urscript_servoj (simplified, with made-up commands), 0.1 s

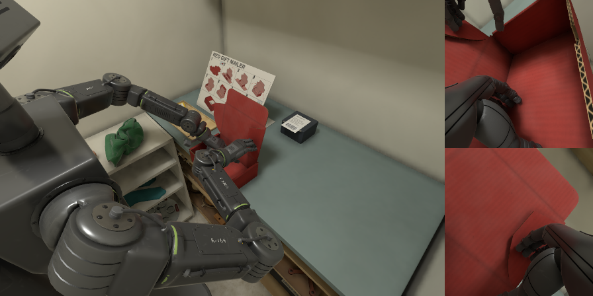R joints 45 25 -79 108 -23 -81 85, 546 -31 896, 58 -2 -82, 82 -3 58, 62, tips 13 2 104, 18 76 105, 4 76 105, -11 76 102, -23 77 91. L joints 71 40 -104 91 75 -28 -3, 515 91 795, 0 -1 -100, -53 85 -1, 62, tips 14 -4 105, 18 -76 105, 3 -81 105, -11 -77 102, -23 -77 91. Torso joints 731. Base. Camera 124 -425 1488, 45 55 -70, 74 -67 -6
right: servoj([0.7930, 0.4444, -1.3816, 1.8823, -0.3930, -1.4159, 1.4789])
right: rq_move(59)
right: set_thumb([0.013, 0.002, 0.104])
right: set_index([0.018, 0.076, 0.105])
right: set_middle([0.004, 0.076, 0.105])
right: set_ring([-0.011, 0.076, 0.102])
right: set_little([-0.023, 0.077, 0.091])
left: servoj([1.2386, 0.6929, -1.8096, 1.5897, 1.3146, -0.4835, -0.0490])
left: rq_move(60)
left: set_thumb([0.014, -0.004, 0.105])
left: set_index([0.018, -0.076, 0.105])
left: set_middle([0.003, -0.081, 0.105])
left: set_ring([-0.011, -0.077, 0.102])
left: set_little([-0.023, -0.077, 0.091])
set_torso([0.731])
set_base([0.000, 0.000, 0.0000])

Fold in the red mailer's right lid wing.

right: servoj([0.5608, 0.3879, -1.2185, 1.9935, -0.5302, -1.4401, 1.2924])
right: rq_move(48)
right: set_index([0.018, 0.083, 0.105])
right: set_little([-0.024, 0.077, 0.091])
left: servoj([1.2241, 0.6867, -1.8150, 1.5734, 1.3207, -0.4723, -0.0620])
left: rq_move(40)
left: set_thumb([0.015, 0.002, 0.104])
left: set_index([0.018, -0.077, 0.105])
left: set_middle([0.003, -0.081, 0.106])
left: set_little([-0.023, -0.078, 0.091])
set_base([0.000, 0.000, -0.0001])
